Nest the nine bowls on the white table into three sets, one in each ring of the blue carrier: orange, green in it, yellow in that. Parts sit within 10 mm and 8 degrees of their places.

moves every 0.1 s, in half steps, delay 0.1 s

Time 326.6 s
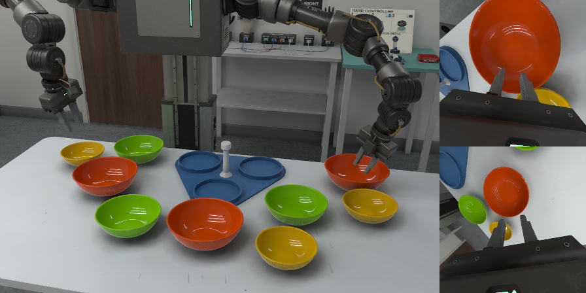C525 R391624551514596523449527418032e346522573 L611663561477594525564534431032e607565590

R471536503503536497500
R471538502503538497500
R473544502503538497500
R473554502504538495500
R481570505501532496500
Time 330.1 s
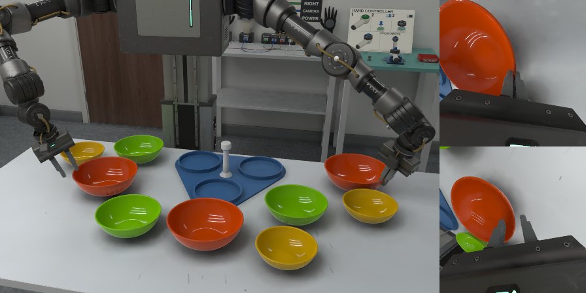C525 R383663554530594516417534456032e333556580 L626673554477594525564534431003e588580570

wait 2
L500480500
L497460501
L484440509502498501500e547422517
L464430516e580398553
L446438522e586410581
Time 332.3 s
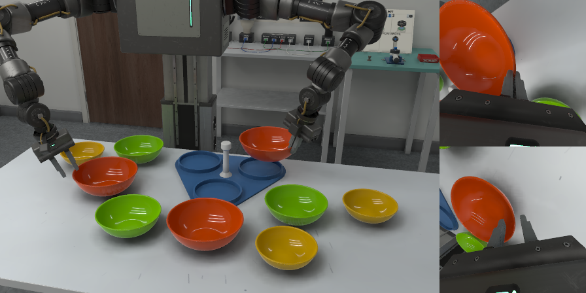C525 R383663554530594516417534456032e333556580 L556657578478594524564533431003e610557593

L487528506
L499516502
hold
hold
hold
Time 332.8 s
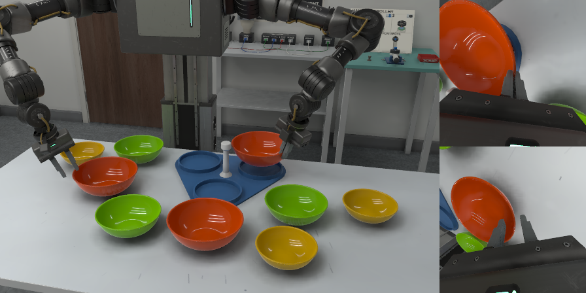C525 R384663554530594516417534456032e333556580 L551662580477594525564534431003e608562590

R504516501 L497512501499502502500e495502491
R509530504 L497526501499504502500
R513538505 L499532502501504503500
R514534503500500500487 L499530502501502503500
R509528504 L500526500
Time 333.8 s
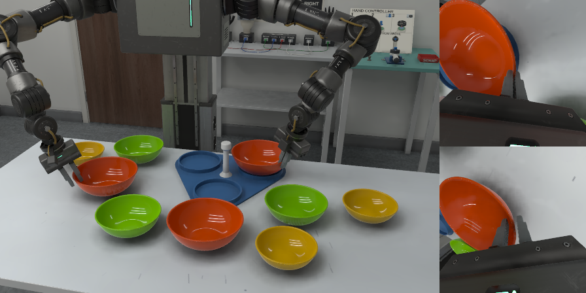C525 R387673555530594516417534457019e337563579 L551671580477594525562534429003e606566588

hold
hold
hold
hold
hold
R499480502 L503482499
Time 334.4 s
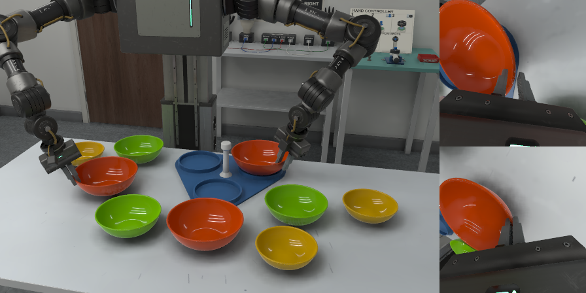C525 R387673555530594516417534457003e337563579 L551671580477594525562534429022e606566588

R501458503 L502462494
R509434506 L501444481500496500500
R519422512 L493440463500492500510
R542424525 L476458435500480500500
R562442538 L461484409500470500500
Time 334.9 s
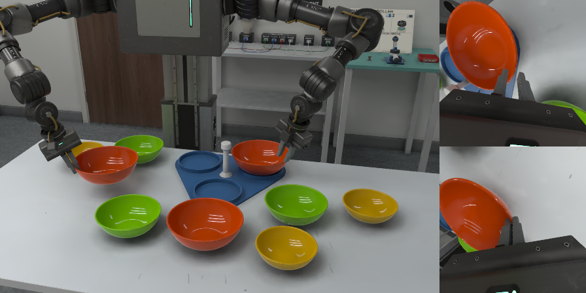C525 R388663556530594515416533456003e334556580 L551662577476594524563534430022e608561589

R578466546e517488483 L452498393503466499500
R586488549e532502474 L452500393503466499500
R591500553 L452498393500466500500
R590502555 L453498397498466499500e456512444
R590502555 L451498395498466499500
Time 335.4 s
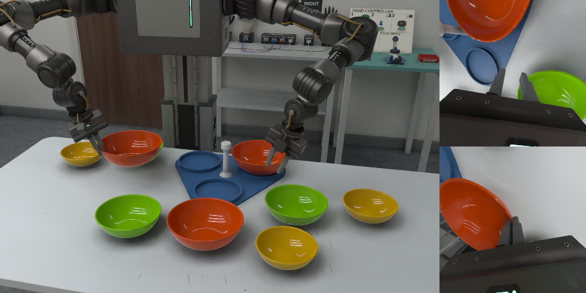C525 R406653567529594515416533457003e339554575 L540659552471594518580534451032e599566575

R588504554 L451498395500466500500
R590504555 L451498395500464500500
R591504553 L452498393498464499500
R590504555 L454498394498466499500
R590504555 L454500398500466500500
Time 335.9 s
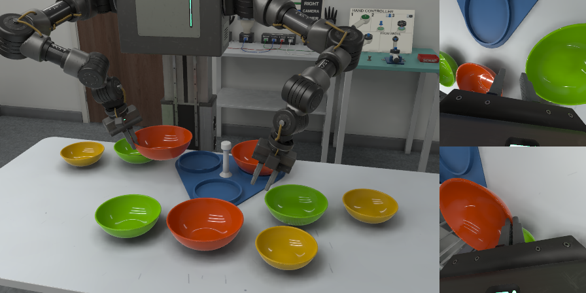C525 R430654581530594515416533457003e357562567 L527658524467594508592534479032e584569561

R590504555e598526476 L459504408500470500500
R585504551 L467510427498476499500
R576512547 L478520457498486499500
R564522540 L490526483498494499500
R536528523 L496520499
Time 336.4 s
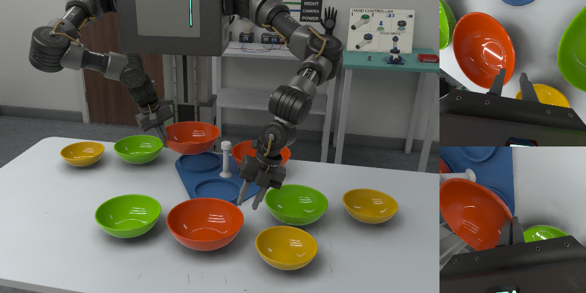C525 R455656596530594515416533457003e382570561 L516660500466594499594534504032e568573550

R513528510
R501518503
R499506502
hold
R500498500501500498500
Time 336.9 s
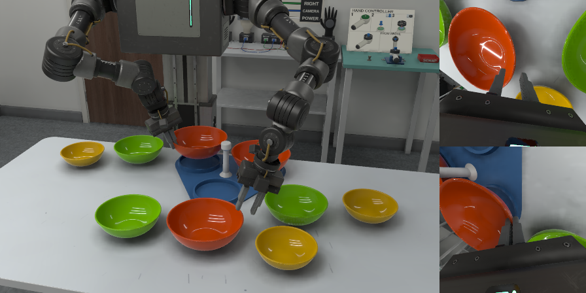C525 R460662599530594516416534457003e387576563 L516663500466594498594534504032e567574550

hold
hold
hold
hold
R501512498 L496514500
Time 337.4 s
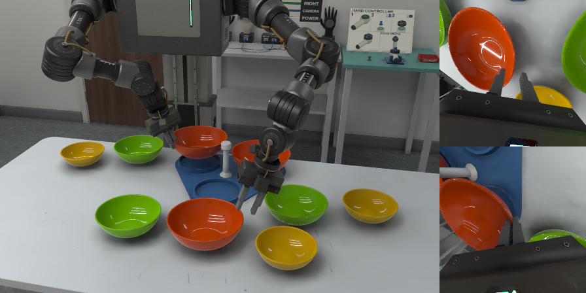C525 R460662599530594516417534457003e387576563 L516663500466594498594534504032e567574550

R501526498503504499500 L489530500
R498534499 L486538499
R498532499 L486534499500500500487
R500526500 L489528500e483508495
R499518502 L492518499
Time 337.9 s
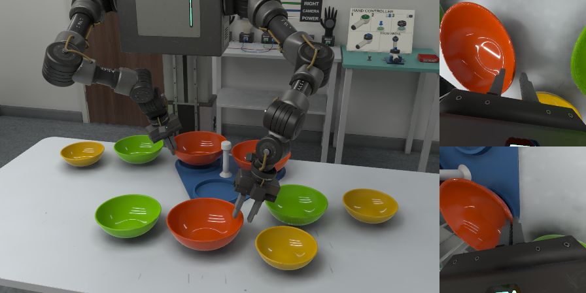C525 R460669599530594516416534458003e386581565 L513670500466594499594534504032e563578550

R499508502 L498508499
R500502500
R500500500500500500500
R502500501499500502519 L500500500500500500481
hold
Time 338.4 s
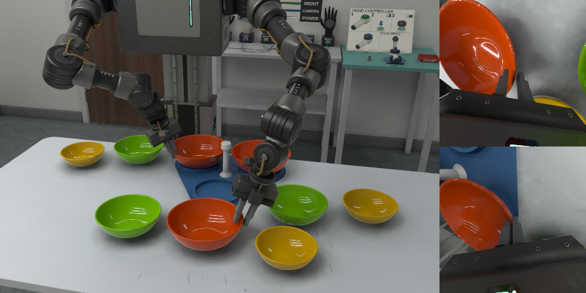C525 R460671599530594516416534458003e385583566 L513672500466594499594534504019e561578549

hold
hold
hold
hold
R496482499 L499480502
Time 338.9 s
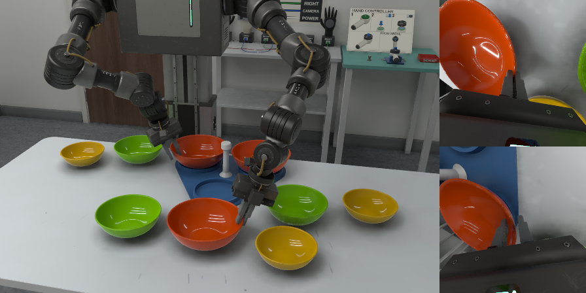C525 R460671599530594516416534458022e386583566 L513672500466594499594534504004e561579549

R491462496 L499460504
R477444497e477456482 L500436511500504500500
R461442502501496498510e461450485 L502428529500508500500
R435462506501492496500e432464499 L506438550499512502500
R415488509502488494500e407482517 L508460572501518503500
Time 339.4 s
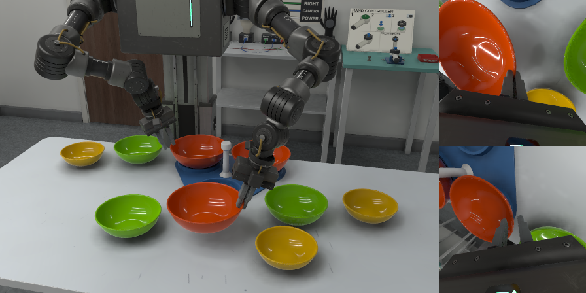C525 R454660598530594516417535457027e381575563 L513660504467594499594533500004e567573550

R407502512502488494500 L510480584501522503500
R404504514504488495500 L510492590501524503500
R406504514504488495500 L510498590502524501500
R404502514501488496500 L511500591502524501500
R404502514501488496500 L511500591501522503500
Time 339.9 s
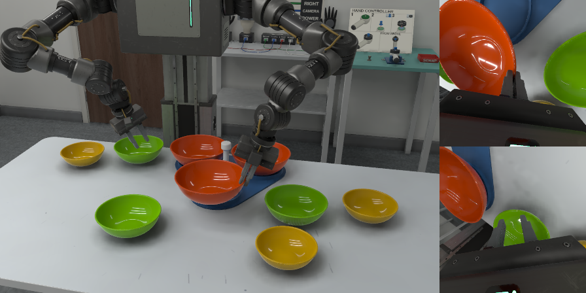C525 R432660601532592521423539450032e354571571 L516656524467594506593533483004e581571558

R404504514504488495500 L511500591501522503500e537494532
R413508513504488495500 L511508582501522503500e528496526
R426514512503490497500 L509518568502518501500
R458522509503494499500 L505528543502510501500
R484528507 L502528516
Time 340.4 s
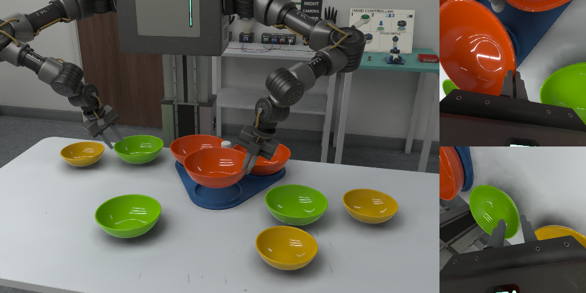C525 R408662605534590527430543443032e332567585 L518658546469594512588533466004e589571566

R499520504500498500500 L501520503501502503500
hold
hold
hold
hold
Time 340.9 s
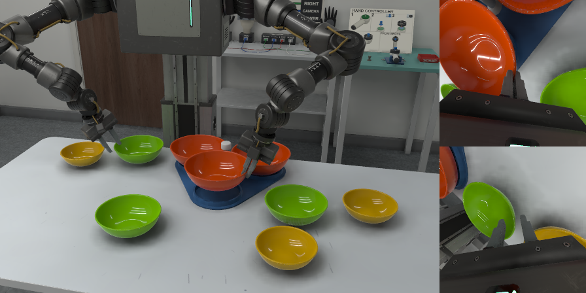C525 R406665605533590528431544442032e331570587 L519662548469594513587534464004e589573567

R506512502e509506493 L500512500
R510524506 L502526501
R512528509 L501532503
R509528510500500500487 L499530502
R508524507 L497524501
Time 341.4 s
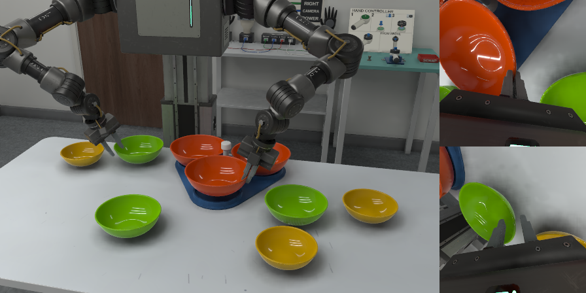C525 R408670607533590528431544442032e333573587 L519668548469594513587534464004e588575567

R506518507e503522508 L500518500
Re499514508
hold
hold
R499500502500500500481 L497500501500500500518
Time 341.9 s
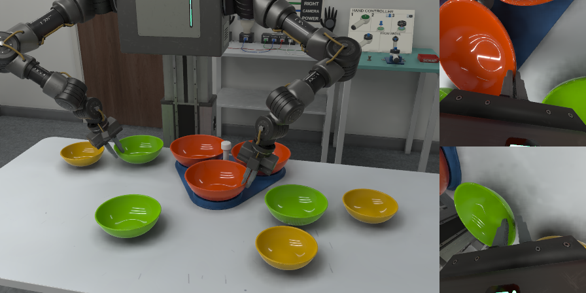C525 R409673608533590528431543442019e334577588 L519671548469594513587534464004e587578567

hold
hold
hold
hold
hold
R500480500 L504482500
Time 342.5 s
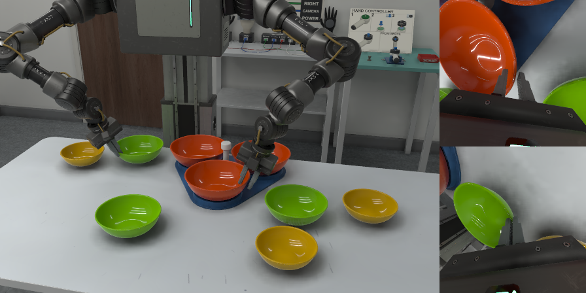C525 R409673608533590528431543442003e334577588 L518671548469594513587534464022e587578567

R503458499 L510462497
R507436498500502500500 L523444492500496500500
R515420500 L539442490502490501510
R536414497499504502500 L568460482501480503500
R556422494499506502500 L594488475502470505500
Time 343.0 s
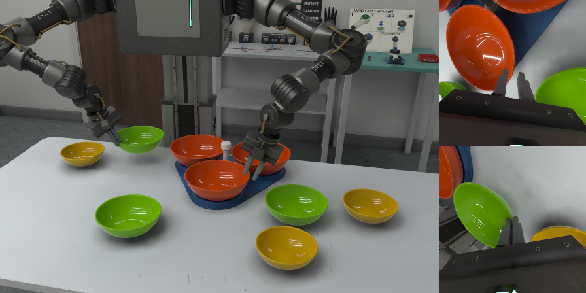C525 R410661607533590527430543442003e332570585 L523661546468594512588534467022e592572569

R577442490499508504500e577470430 L611504471502466505500e551466555
R591462489499508504500e600482426 L611504469500464506500
R598482487499510504500e615494432 L607504469500464506500
R600490488499512504500 L608504472500464506500
R597496489497512503500 L606502471500466506500
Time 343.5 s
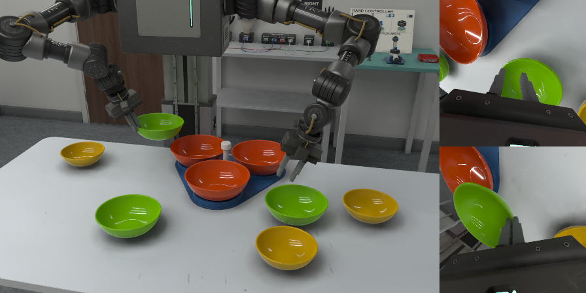C525 R431648605532592523425539447003e354563568 L550660539461592502592539495032e604563583

R599496490497510503500 L605504473500466504500
R601500489499510504500 L594508475499468504500
R595506488499510504500 L575514478499474504500
R575526491497510503500e586518495 L542522487499486502500
R550546494497506501500e553536506 L511526494498494499500
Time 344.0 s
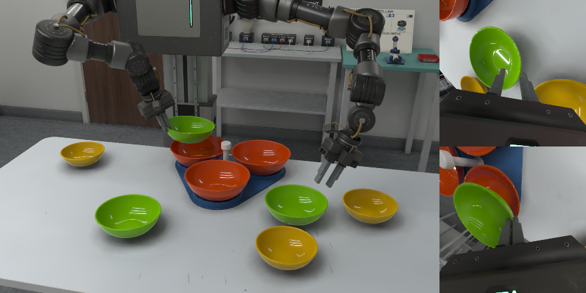C525 R457648602529594517418534454003e386564559 L576662532458590490588543521032e608561589

R523548496e522540511 L496518499
R504538500e500532511
R497520501 L498498499
hold
hold
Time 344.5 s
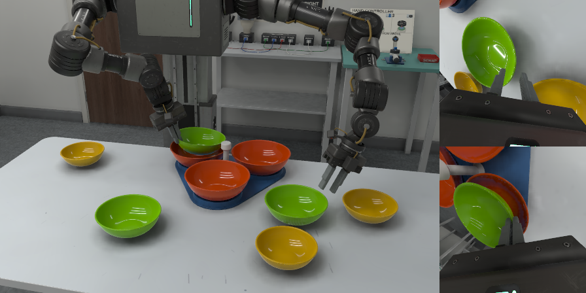C525 R464658601529594515417533456003e393572561 L577665531458590489587543523032e607563589

hold
R500512500500502500500 L494512498
R498526499 L488522497
R498532499500500500500 L484528496
R498530499 L486528497500500500487
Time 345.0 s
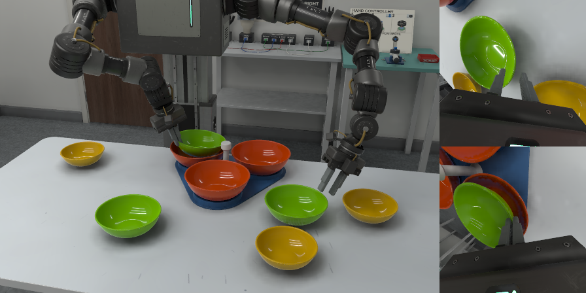C525 R464661601529595515416532457003e393574562 L576668531458590489587543523032e606565588

R500526500 L488524497
R500520500 L490518498
hold
R500502500
L500500500
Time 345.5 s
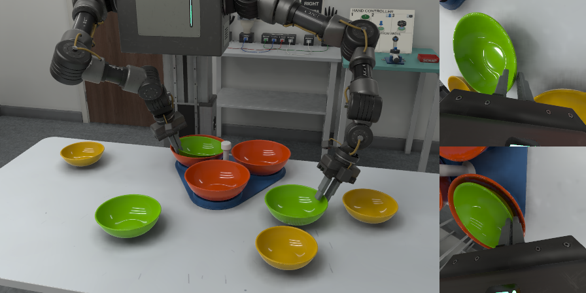C525 R464667601529595515416533456003e392579563 L573673530458590489587543523019e604569586

R500500500500500500511 L500500500500500500481
hold
hold
hold
hold
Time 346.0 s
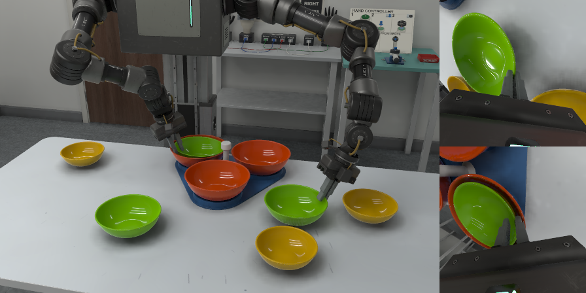C525 R464667601529595515416533456014e392579563 L574673530458590489587543523004e604569586

hold
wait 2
R498482499 L500480500
R492462499 L499458502
R478444496500498500500 L497432507500502500500
R458444496500496500519 L493418517500506500500
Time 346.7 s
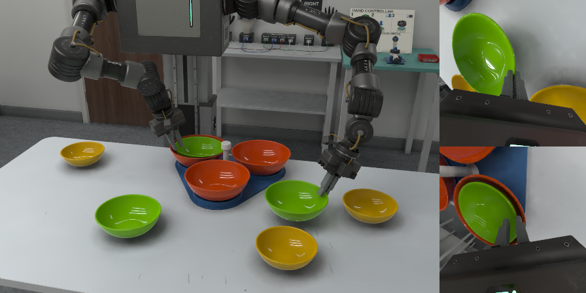C525 R463663600529595515416533456014e392576562 L574670530459590489587543523003e605566587

R431464496501492498500 L486416535500510500500
R406492497503488497500e399480510 L478426556501516498500
R396506497503488497500 L470448574501524498500
R394508497501488496500 L468466586501528496500
R396508497501486496500 L467480594501530496500
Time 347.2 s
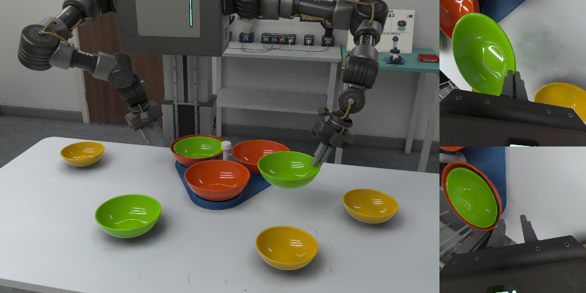C525 R441656599529594519421535450033e371568563 L568650544460591495591540510003e612554596

R397510498503486497500 L467484594501530498500
R397510498503488497500 L466486596501530498500
R397508498503488497500e406476553 L467486594501528496500
R396508497503486497500e414472554 L468486593500528496500
R396508497503486497500e414482565 L467486594500530496500
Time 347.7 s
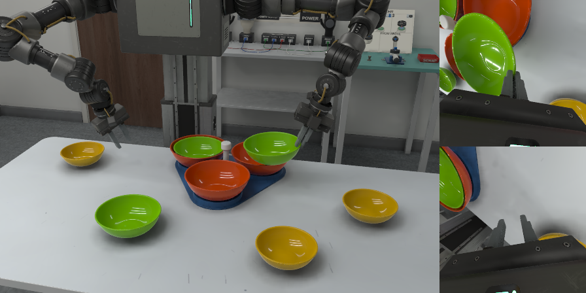C525 R414659598530592524429538441033e342565576 L560646569464593506592536486003e615547605

R396508497503488499500e420492572 L468496593499530497500
R396508497503488499500 L470512587501526498500
R396508497503486499500 L478538562501518498500
R396508495503486497500e450490562 L487558533500510500500
R398510496503488497500 L496556511500506500500
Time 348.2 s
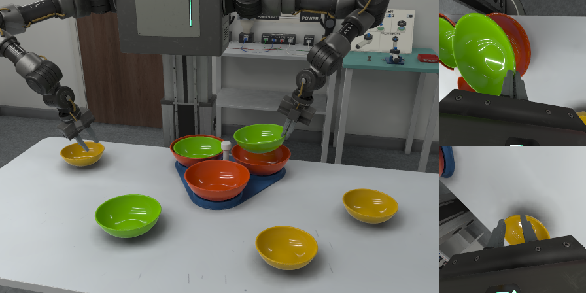C525 R386661598528591530437541434033e322560593 L552650589470595512588532465003e616547607

R397510498503488499500 L499540502
R408512498503488499500 L500518500
R425518500503490499500 L502506501
R454526503 L499500502
R481528503
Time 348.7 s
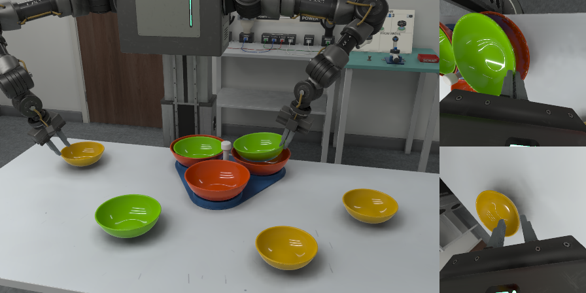C525 R363664597527590535445544429033e314558604 L552658590470595512587532464003e615552604

R497518503500498500500 L500498500501500503500
R502506501
hold
hold
R503512503 L500514500
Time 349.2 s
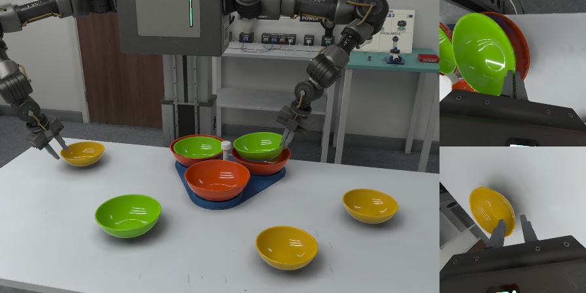C525 R362668598527589535446545429033e315560604 L552658590470594513587533464003e615552604

R507524509 L500528500500502500500
R508530512 L500534500
R509528510499500502487 L500530500
R507522509 L499526502
R505516509 L499518502
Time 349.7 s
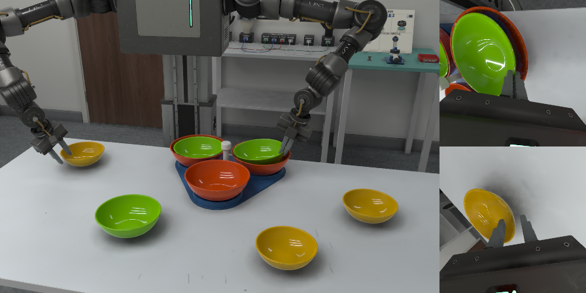C525 R363673599527590535446544429033e316564603 L552664590470594513587533463003e614556602

R502510505 L500510500
hold
hold
R500500500500500500481 L500500500498500499510
hold
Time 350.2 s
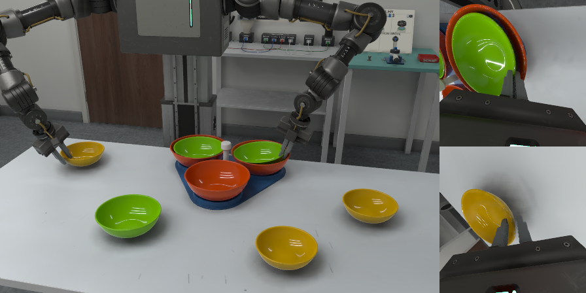C525 R364676601526590535445544429013e317566603 L552667590470594513587533463003e613558602

hold
hold
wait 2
R500480500 L503480499
R502460501 L507460498
R508436501 L516446491500496500500
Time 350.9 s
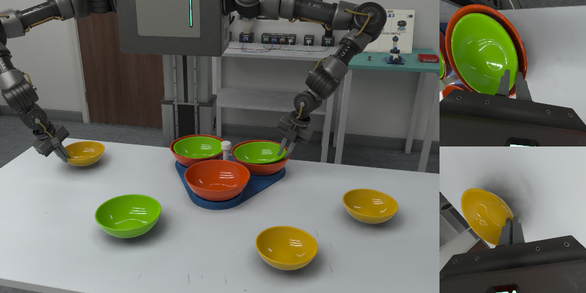C525 R364675601526590535445544429003e316565604 L552667590470595512587532463014e614557602

R521422502501502498500 L528444483501488503519
R545422501500504500500e497460492 L543466472501478503500
R571432500499504502500e507470477 L556492462501470503500
R591454498499504502500e524490456 L561506455501466503500
R600474497500506500500e537506444 L563508456501464503500
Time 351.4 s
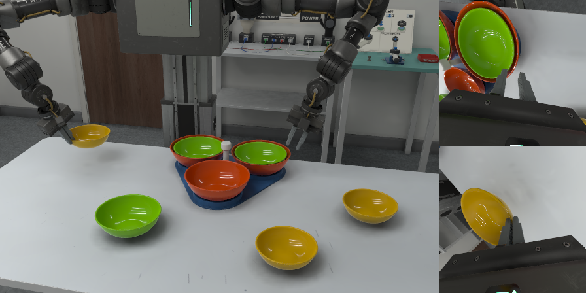C525 R373656601526591533443542429003e314555603 L561656584467594508591534476032e616546608

R604486498497506501500 L562508458500464504500
R603490500497506501500 L562508458500464504500
R605492501497506501500 L562506458499466502500
R606492499497506501500 L560506457499466502500
R606492499499506502500 L563508456499464504500
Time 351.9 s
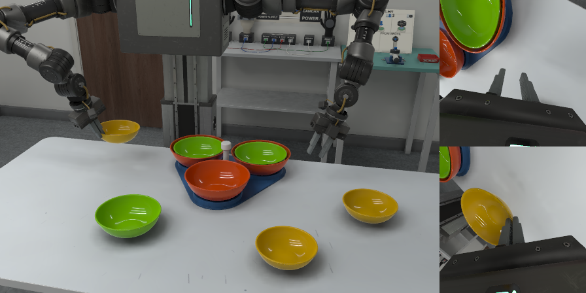C525 R400652600526592530439540432003e328560586 L578658573463593497593537506032e617543611

R604492498499506502500e595516430 L563510456499464504500
R606492499497506501500e601514435 L562508458499464502500
R603492500497506501500e605512443 L560506457499466502500
R605492501497506501500e611512449 L563506456499466504500
R603492500497506501500e612508456 L562506458497464503500
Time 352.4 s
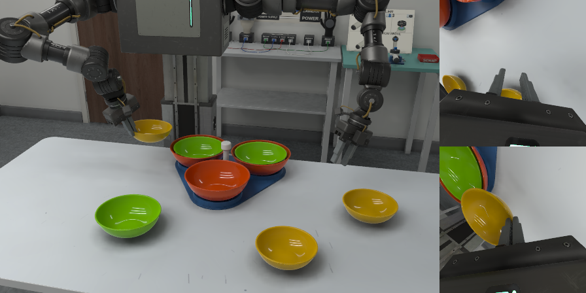C525 R426650600526593527435537434003e354565568 L593660563463592486586539533032e617544610

R604492498497506501500e613506465 L562508458497464501500
R603494500497506501500e612500471 L562508458499466502500
R603496500497506501500e613502480 L563506456497466501500
R600502499499506502500 L562506458497464501500
R580524499499504502500 L557512460497468501500
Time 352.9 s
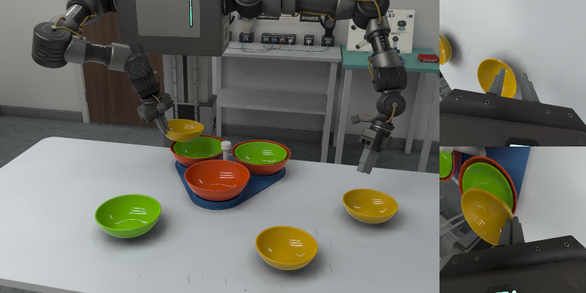C525 R456649600525594522430534437003e385566560 L611662550468591473568542559032e616549607

R552544499498504499500 L546516466497474501500
R524548499 L525522475497484501500
R504536500 L507524488498492499500
R497520501500500500500 L498518495
hold
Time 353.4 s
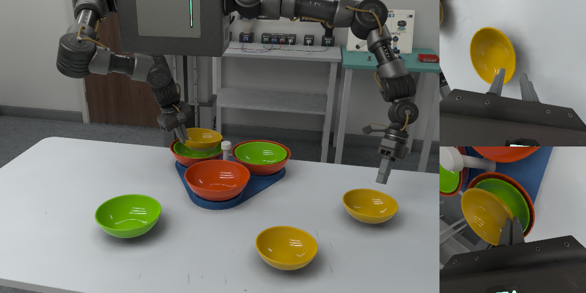C525 R469657599525594521428533439003e397574561 L621666542472590465555544571032e614556603

hold
hold
R498514499500498500500 L495512496
R498528499 L492522493
R498534499501498498500 L489530489
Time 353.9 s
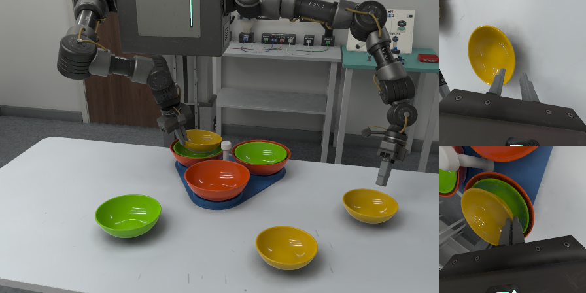C525 R469660600525595521428532439003e398575562 L620668542473590465555544571032e614557603

R501530498 L492528488500500500487
R498526499 L493524491
R499520502 L494516493
L497508497
R500502500
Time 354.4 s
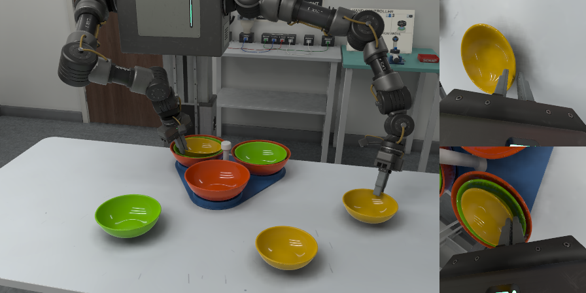C525 R468667599525594522429533438003e397581564 L619675539473590465555544571019e611564599

hold
R500500500500500500510 L500498500500500500481
hold
hold
hold
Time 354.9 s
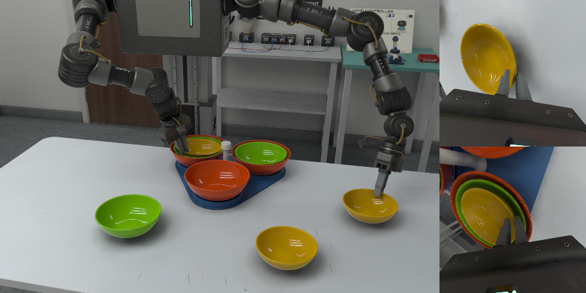C525 R468668599525594522429533438013e397581564 L618675539473590465555544571007e611564599

hold
hold
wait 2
R496480499 L499480502
R491460494 L499460502
R485444483500502500500 L495434507500502500500
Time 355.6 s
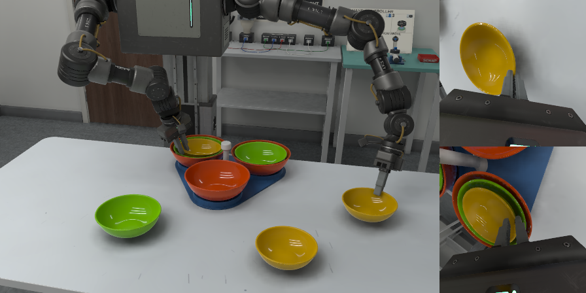C525 R468665599525594522429533438013e397580564 L618673539473590465555544571003e612563600

R476444469500508500519 L484418513500506500500
R459464445501516498500 L468416526500512500500
R447490427501522496500 L450430540503518499500
R441504416503526497500 L436452554503522499500
R441506414503526497500 L426474563503526499500
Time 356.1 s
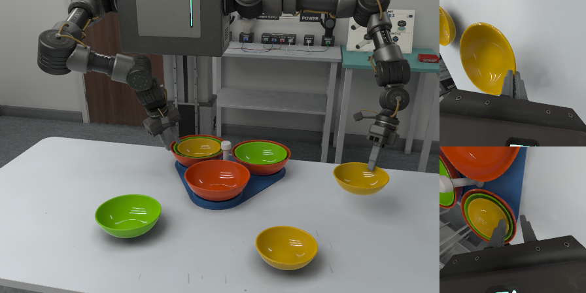C525 R459656586529594519422535448032e384571561 L611655546471591469562542566003e616546609

R443506415501526496500e428486512 L421488568503528499500
R443506415501526498500 L423492569503530499500
R441504414501528498500 L421492568503530499500
R443504415501526496500 L421492568503528499500
R441506414500526496500 L421490568503528497500
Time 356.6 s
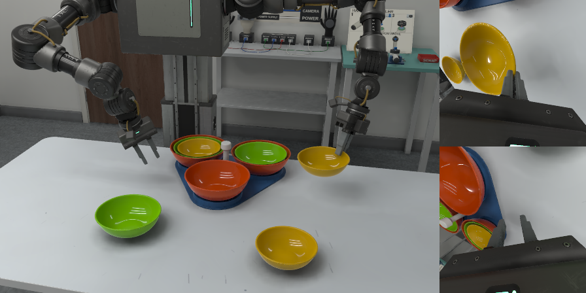C525 R445658565535593513413537467032e365568565 L592652562467592478577540550003e617537615

R441506414499526497500 L421490568501530496500
R443504415499526497500 L424492567501530498500
R443504415501528496500 L425492569503528499500e500502506
R441506414501528496500 L424492567503528499500
R441506414499526497500 L422490566501528498500
